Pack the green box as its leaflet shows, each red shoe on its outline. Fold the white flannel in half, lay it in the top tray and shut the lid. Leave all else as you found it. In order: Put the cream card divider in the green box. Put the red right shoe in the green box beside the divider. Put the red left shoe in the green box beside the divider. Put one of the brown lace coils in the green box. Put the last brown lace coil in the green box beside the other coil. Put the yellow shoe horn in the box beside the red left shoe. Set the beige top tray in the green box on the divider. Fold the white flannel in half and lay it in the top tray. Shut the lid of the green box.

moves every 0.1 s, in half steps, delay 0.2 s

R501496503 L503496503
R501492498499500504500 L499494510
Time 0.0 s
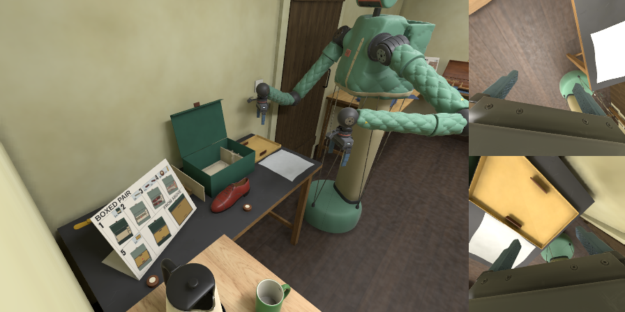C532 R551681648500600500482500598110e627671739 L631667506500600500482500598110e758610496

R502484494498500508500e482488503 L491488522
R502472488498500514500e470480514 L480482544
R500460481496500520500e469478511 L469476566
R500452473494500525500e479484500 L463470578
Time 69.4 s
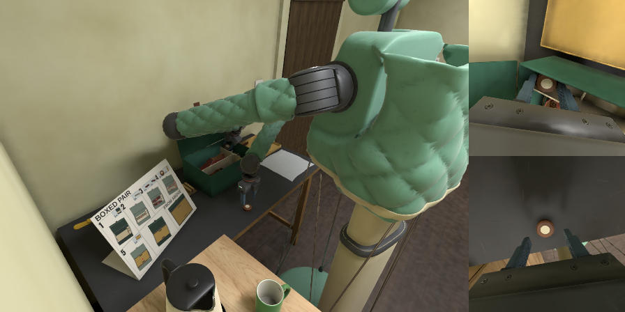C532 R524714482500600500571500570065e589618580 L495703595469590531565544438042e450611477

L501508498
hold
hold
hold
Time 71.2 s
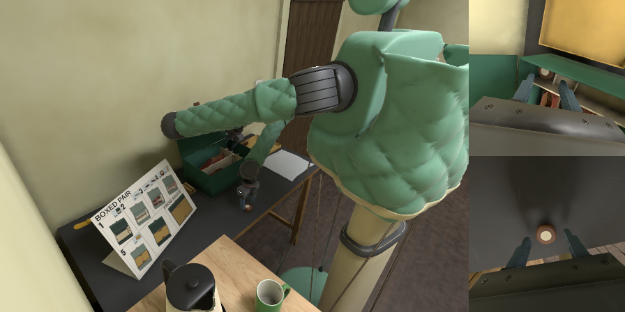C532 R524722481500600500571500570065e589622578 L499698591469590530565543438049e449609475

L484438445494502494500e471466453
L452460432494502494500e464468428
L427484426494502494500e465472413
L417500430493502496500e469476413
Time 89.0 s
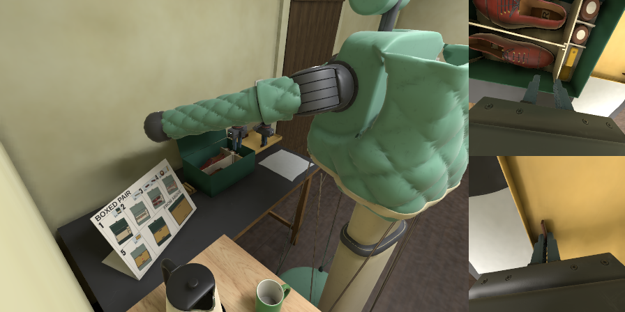C532 R556707614500600500427500569004e658578621 L509683553500600500569500572028e439602455

R502488501 L456510406e484476411
R502496501 L456508406e489476410
L457510403e492476405
R503498499502500501500 L456508400e495472402
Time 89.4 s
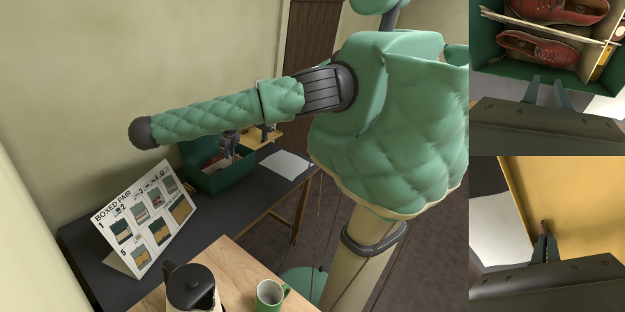C532 R556702613500600499428501569004e660574622 L499685533500600500569500572028e434597432

L457508403e501470412
L457508404
R504496501 L457508404
L458508407
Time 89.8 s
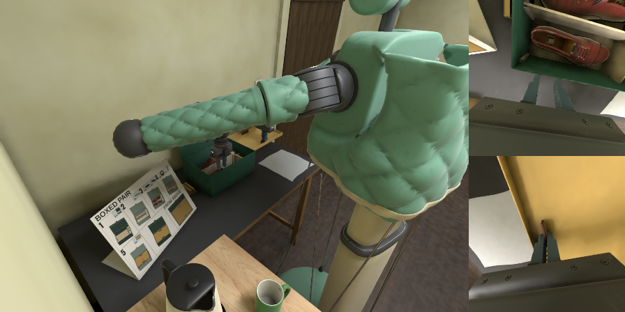C532 R556702613500600500428500569004e660574622 L489688512500600500569500572028e433590409

L458508409
L465506424
L478504445
L489500469
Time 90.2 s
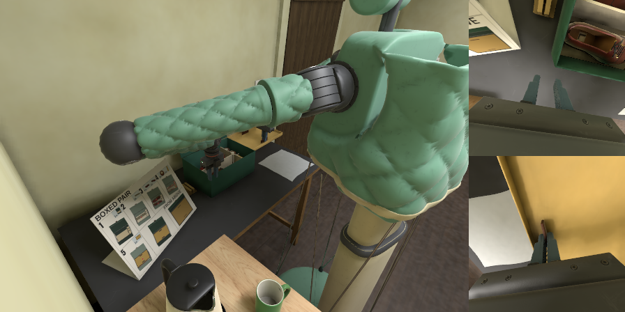C532 R556702614500600500428500569004e660574622 L479690492500600500569500572028e436582388

L496498486
L501498496
hold
hold
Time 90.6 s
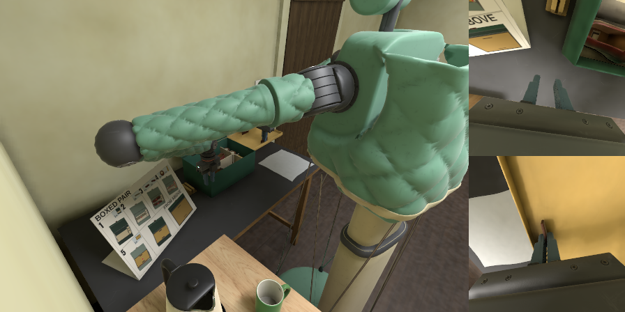C532 R556702614500600500428500569004e660574622 L477691486500600500569500572028e438578381

hold
hold
L504498499
hold
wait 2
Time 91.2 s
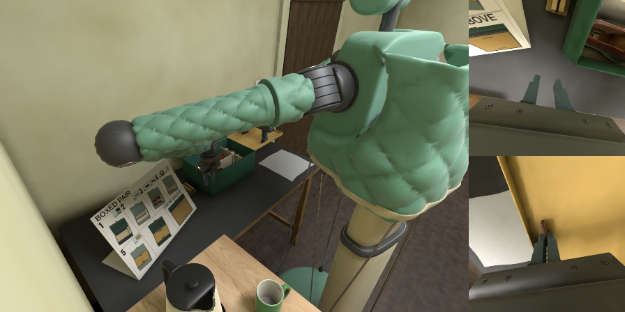C532 R556702613500600500428500569004e660574622 L477691486500600500569500572028e438578381

R509482492 L511496485
R515460486 L522496469
R526432479e520464504 L533496448
R532414470e528450505 L541496436
R524414457e522458503 L538496441
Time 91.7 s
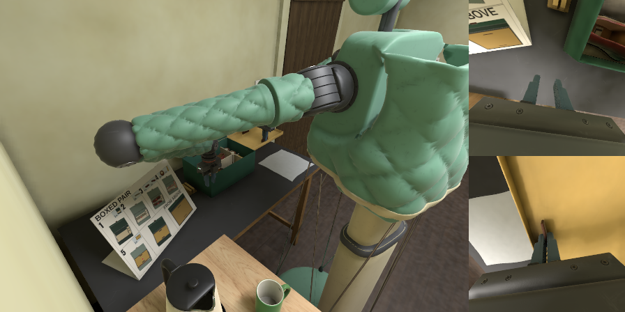C532 R557698612500600500427500569004e662571622 L478691483500600500569500572028e438577379

R506430447e504472501 L526498458
R472458437e458486499 L515498480
R443486427e425504497
R427502420e408518494
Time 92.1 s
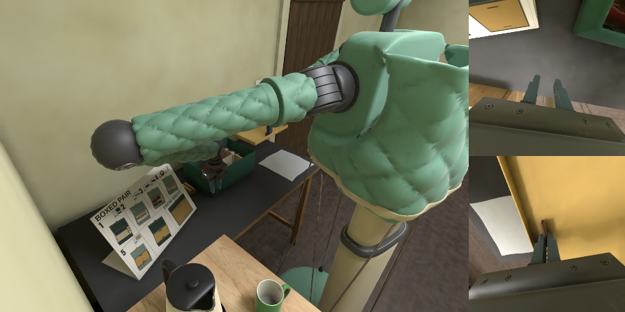C532 R561683605500600500428500569004e668561623 L485690473500600500569500572028e441574371

R424506415499500502500e401522489
R428506416e404524486 Le496502505
R430502415e405524482
R430500417e400524477 Le494496511
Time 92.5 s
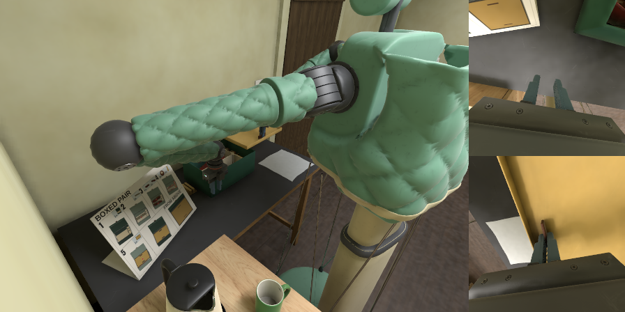C532 R549681590500600500428500569004e651563622 L485691471500600500569500572028e441574371

R429508414e400532472
R424502417e401526469
R426510416e400530464
R424506415e398534457
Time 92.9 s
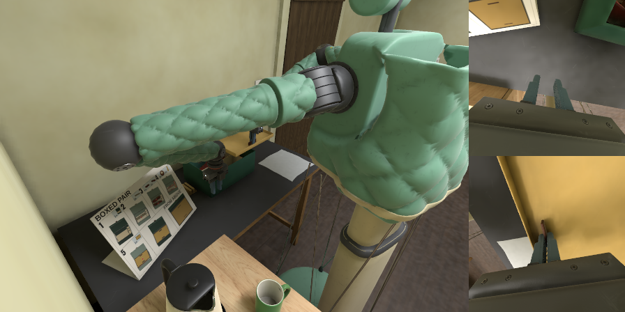C532 R533683572500600500428500569004e631567618 L486691471500600500569500572028e441573371

R424504415e401530454
R427504418e406530451
R436504425e416528453
R451500443e437524461
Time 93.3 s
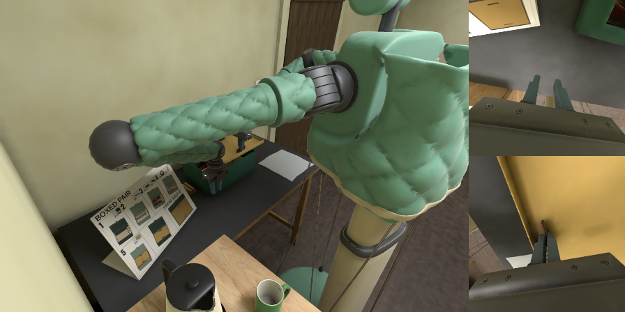C532 R514685552500600500428500569004e611572610 L486691471500600500569500572028e441573372

R468498463e457516472
R485498481
hold
hold
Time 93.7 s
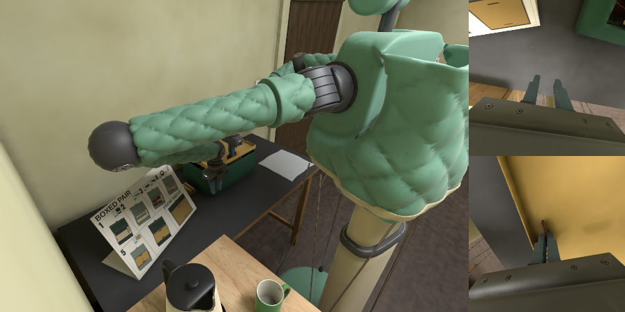C532 R502686539500600500428500569004e598575602 L486691471500600500569500572028e441574372

hold
R499506502
R496516505
R499520504
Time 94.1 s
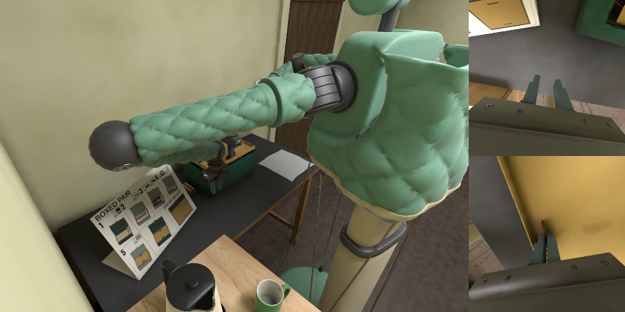C532 R501686539500600500428500569004e597576602 L486691471500600500569500572028e441574372

R501516503
R504516499
R504520499
R503530499
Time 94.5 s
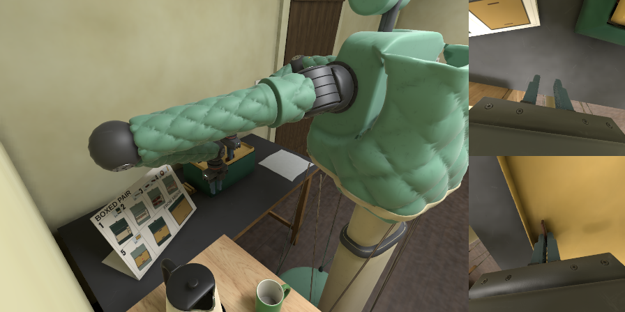C532 R501690539500600500428500569004e597579601 L486691471500600500569500572028e441574372

R503538499e488530486
R503534499e486526485
R503524499
hold
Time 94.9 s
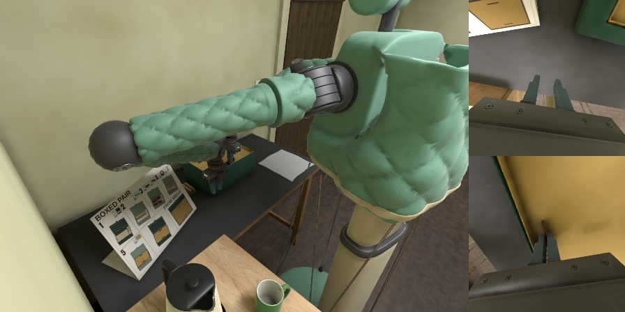C532 R501697540500600500428500569004e596583600 L486691471500600500569500572028e441574372

hold
R503498499500500500512
hold
hold
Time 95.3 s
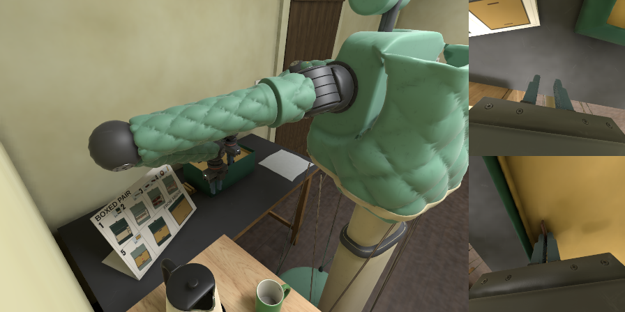C532 R501700539500600500428500569004e595585599 L486691471500600500569500572028e441574372

R502498501
R502494501
R504480499
R504462499 L504498501
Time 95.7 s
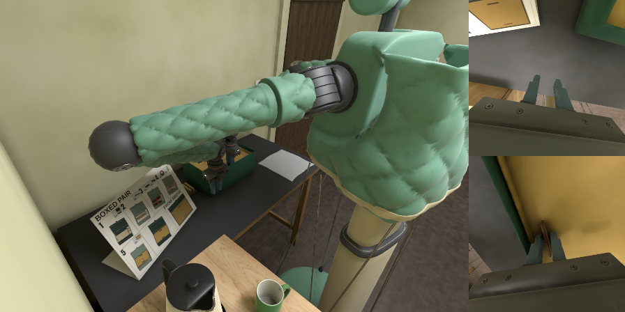C532 R501701539500600500428500569016e595585599 L486691471500600500569500572028e441574372

R504448499 L513500511502504501500
R503436499e500468506 L528504526500512500500
R502424501e496458505 L544512546499522502500
R506420502e505454510 L560518563499530502500
